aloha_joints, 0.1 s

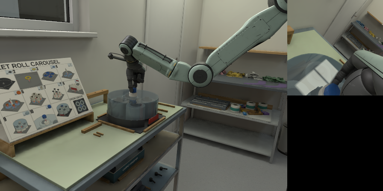R joints -18 36 77 -40 -110 77, 701 72 1056, 0 -1 -100, 26 -96 1, 16, tips 20 32 149, 21 79 151, 8 54 76, -13 51 68. Torso joints 773. Base. Camera 23 988 1342, 53 -80 -27, -82 -56 5
[-0.318, 0.634, 1.350, -0.704, -1.926, 1.348, 0.14, 0.020, 0.032, 0.149, 0.021, 0.079, 0.151, 0.008, 0.054, 0.076, -0.013, 0.051, 0.068, 0.773, 0.000, 0.000, 0.000]

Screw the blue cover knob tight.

[-0.318, 0.635, 1.356, -0.703, -1.933, 1.342, 0.01, 0.020, 0.035, 0.148, 0.021, 0.076, 0.150, 0.008, 0.054, 0.076, -0.013, 0.050, 0.068, 0.773, 0.000, 0.000, 0.000]
